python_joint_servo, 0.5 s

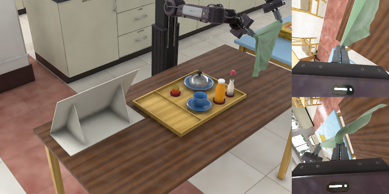R joints 37 15 -7 65 -84 -22 113, 610 -75 322, 22 78 -59, -27 -53 -80, 2. L joints 36 41 -38 101 -58 -53 25, 609 185 324, 63 -5 -78, -76 -25 -60, 2. Torso joints 926. Base. Camera 1528 -1578 1062, -63 54 -56, 65 76 -1
right.servo_j([0.653, 0.264, -0.120, 1.138, -1.466, -0.384, 1.964])
right.gripper.move(0.002)
left.servo_j([0.636, 0.711, -0.665, 1.763, -1.017, -0.925, 0.437])
left.gripper.move(0.002)
torso.move(0.926)
base.move(0.000, 0.000, 0.000)

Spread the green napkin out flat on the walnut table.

right.servo_j([0.656, 0.262, -0.122, 1.133, -1.462, -0.386, 1.961])
right.gripper.move(0.000)
left.servo_j([0.636, 0.711, -0.665, 1.764, -1.019, -0.925, 0.438])
left.gripper.move(0.000)
